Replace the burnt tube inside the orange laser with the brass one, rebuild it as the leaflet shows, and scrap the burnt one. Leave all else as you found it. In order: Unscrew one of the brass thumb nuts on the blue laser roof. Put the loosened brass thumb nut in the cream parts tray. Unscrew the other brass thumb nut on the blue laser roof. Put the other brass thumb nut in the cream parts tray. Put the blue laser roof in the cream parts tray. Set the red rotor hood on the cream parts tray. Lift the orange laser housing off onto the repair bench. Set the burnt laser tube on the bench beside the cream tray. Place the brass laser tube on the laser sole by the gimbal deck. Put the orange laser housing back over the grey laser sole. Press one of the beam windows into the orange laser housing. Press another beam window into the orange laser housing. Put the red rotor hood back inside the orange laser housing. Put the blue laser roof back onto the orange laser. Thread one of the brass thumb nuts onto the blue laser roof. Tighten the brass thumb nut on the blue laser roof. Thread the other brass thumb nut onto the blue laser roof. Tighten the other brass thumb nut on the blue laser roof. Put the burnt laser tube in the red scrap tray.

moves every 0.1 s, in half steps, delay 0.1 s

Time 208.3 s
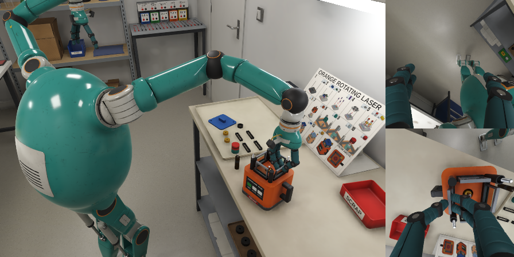C534 R564656420500600500441500581004t500488646i512510647m488510647e513591474 L370599575500600500582500443126t500575645i512426647m488426647e302571568

Rt500510496i500492498m500497498
hold
R498500501m500496498
R496500505
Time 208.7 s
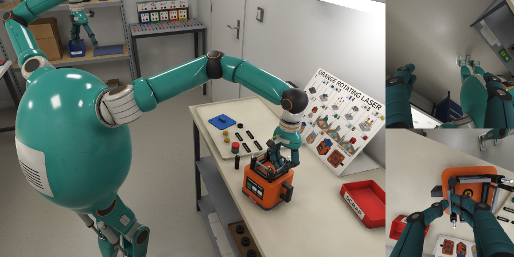C534 R564656420500600500441500581002t500490646i512509647m488509647e513591474 L370599575500600500582500443126t500575645i512426647m488426647e302571568

R496500507
R496500507t500506498i500494498m500497499
Rt500502499i500498499m500499499
Rt500499500i500501500m500501500
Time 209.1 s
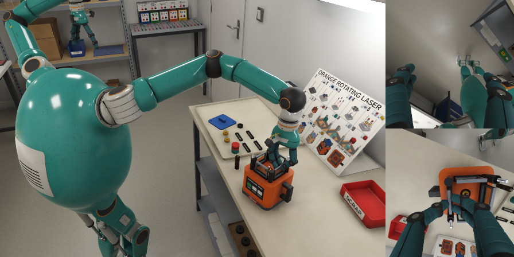C534 R563656422500600500441500581002t500490646i512509648m488510647e513591475 L370599575500600500582500443126t500575645i512426647m488426647e302571568

Rt500497500i500502500m500502500
Rt500496500i500503500m500503500
Rt500495500i500504500m500504500
Rt500495500i500506499m500504500
hold
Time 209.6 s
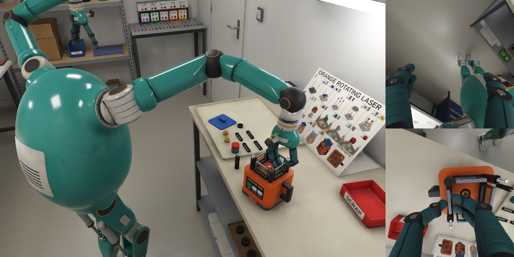C534 R563656422500600500441500581009t500486646i512512648m488513647e513591475 L370599575500600500582500443126t500575645i512426647m488426647e302571568

Rm500502500
Ri500501500
hold
hold
R498484499
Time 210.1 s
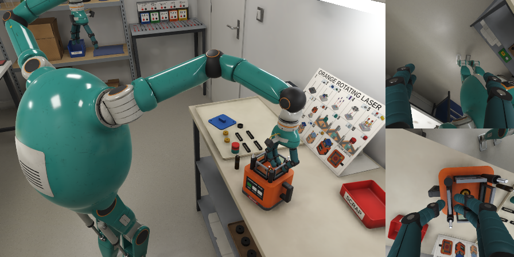C534 R563656422500600500441500581016t500483646i512516647m488516647e513591475 L370599575500600500582500443126t500575645i512426647m488426647e302571568

R498466499500506500500
R500458500500530500500
R501458502500558500500
R502462509500578500500
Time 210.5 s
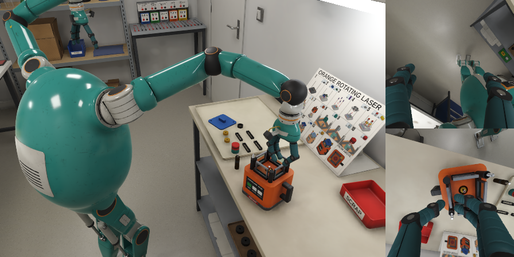C534 R563649422500600500454500589016t500483646i512516647m488516647e512588475 L370599575500600500582500443126t500575645i512426647m488426647e302571568

R505468520500586500500
R506478529500588500500
R508488536500588500500
R510496538500588500500
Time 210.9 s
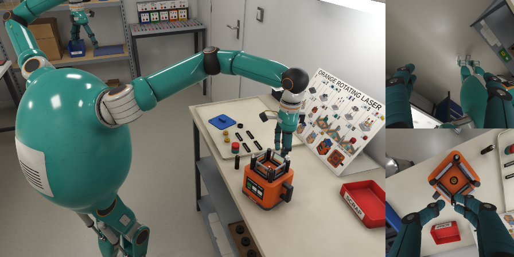C534 R564643426500600500515500599016t500483646i512516647m488516647e511589477 L370599575500600500582500443126t500575645i512426647m488426647e302571568

R510500538501588498500
R508504536501588498500
R507510533500580500500
R504520522500548500500
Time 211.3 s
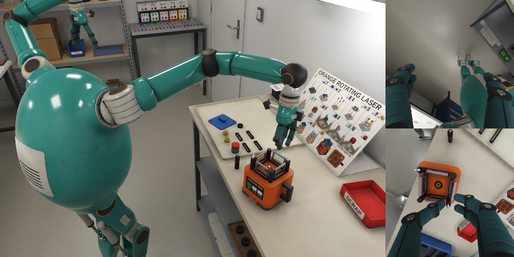C534 R566643434500600500572500570016t500483646i512516647m488516647e510592482 L370599575500600500582500443126t500575645i512426647m488426647e302571568

R503526511500516500500
R501518502
hold
hold
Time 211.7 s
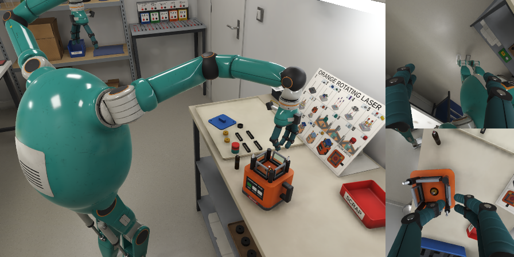C534 R567647437500600500581500559016t500483646i512516647m488516647e509595484 L370599575500600500582500443126t500575645i512426647m488426647e302571568

hold
R500510500e500498500
R500522500
R500530500
R502534501
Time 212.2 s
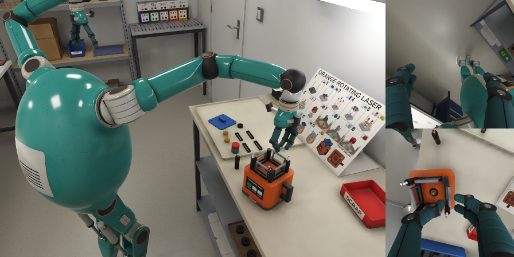C534 R566650437500600500580500559016t500483646i512516647m488516647e509596484 L370599575500600500582500443126t500575645i512426647m488426647e302571568

R502530501
R502522501
hold
R500502500
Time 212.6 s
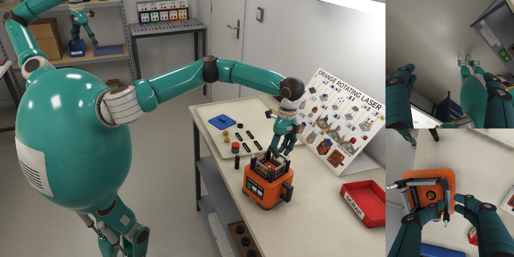C534 R567656437500600500580500559016t500483646i512516647m488516647e510599484 L370599575500600500582500443126t500575645i512426647m488426647e302571568

Rt500505500i500495500m500496500
Rm500495500
Rt500506500i500494500m500495500
Rt500506500i500494500m500495500
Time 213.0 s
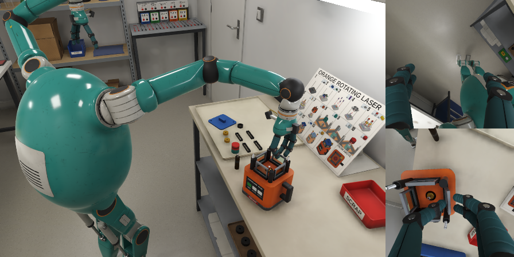C534 R567656437500600500580500559010t500486646i512513647m488513647e510599484 L370599575500600500582500443126t500575645i512426647m488426647e302571568

Rt500506500i500494500m500495500
Rt500500499i500494500m500495500
Rt500502499i500498499m500499500
Rt500506497i500496497m500497498
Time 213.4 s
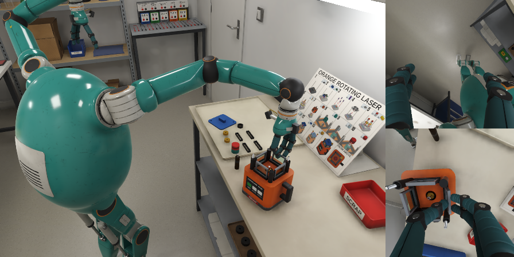C534 R567656436500600500580500559003t500489647i512509648m488509647e510599484 L370599575500600500582500443126t500575645i512426647m488426647e302571568

Rt500511496i500495497m500496498
hold
Rt500508497
R497500497i500494498m500495498
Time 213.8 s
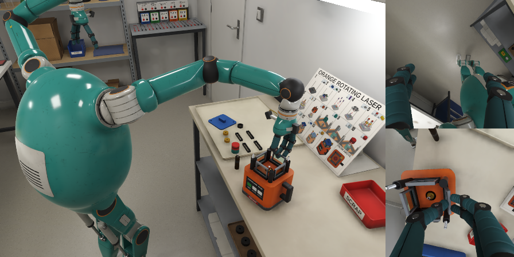C534 R567656436500600500580500559002t500490646i512509647m488509647e510599484 L370599575500600500582500443126t500575645i512426647m488426647e302571568

R495500494
R493500494
R493502494t500506498i500495498m500496498
R495502496t500502499i500498499m500499499
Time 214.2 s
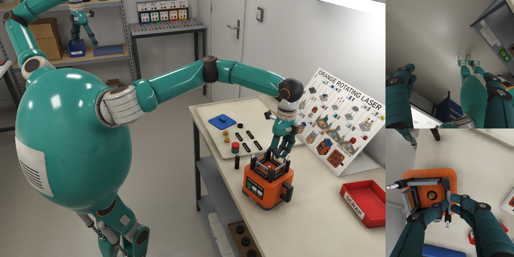C534 R566656436500600500580500559002t500490646i512509647m488509647e510599484 L370599575500600500582500443126t500575645i512426647m488426647e302571568

Rt500499500i500501500m500501500
Rt500498499i500503500m500503500
Rt500497499i500504500m500504500
Rt500496500i500505500m500505500
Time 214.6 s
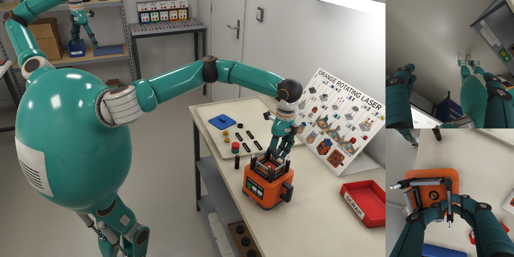C534 R565656435500600500580500559005t500488646i512510647m488510646e510599484 L370599575500600500582500443126t500575645i512426647m488426647e302571568

Rt500495500i500506500m500505500
Ri500504500
hold
hold
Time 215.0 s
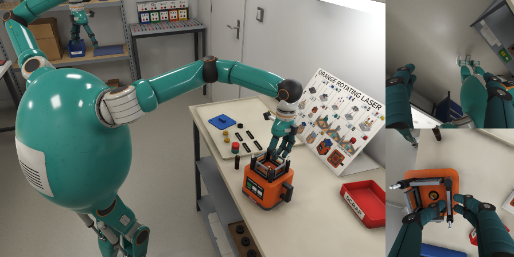C534 R565656435500600500580500559014t500483646i512515647m488515646e510599484 L370599575500600500582500443126t500575645i512426647m488426647e302571568

hold
hold
R500482500
R500464500t500496500i500504500m500505500
R497450503500494500500t500490500i500510500m500510500
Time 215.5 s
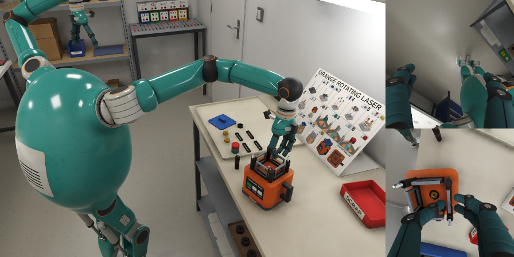C534 R565654435500600500580500559016t500483645i512516647m488516646e510598484 L370599575500600500582500443126t500575645i512426647m488426647e302571568

R492444512500488500500
R479456538500480500500m500507500
R464472567502474501500
R454488587502470501500
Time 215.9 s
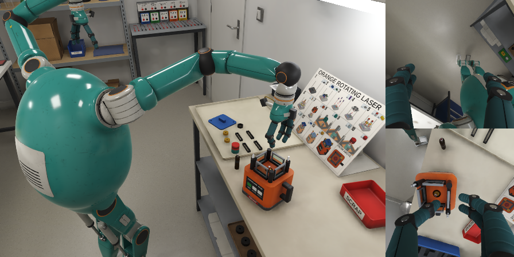C534 R562644441500600500573500568035t500473645i512525647m488525646e507592487 L370599574500600500582500443126t500575645i512426647m488426647e302571568

R450500594500468500500
R450518594500466500500
R453536590502466501500
R457554583502466501500
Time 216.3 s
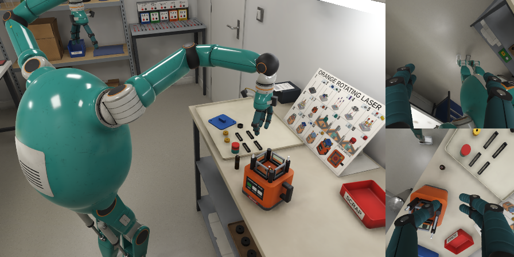C534 R552645461501600501555499584036t500473645i512526647m488526646e493592502 L370599575500600500582500443126t500575645i512426647m488426647e302571568

R461568578502468501500
R462574574500468500500
R462572572500468500500
R465566565502470501500e449528527
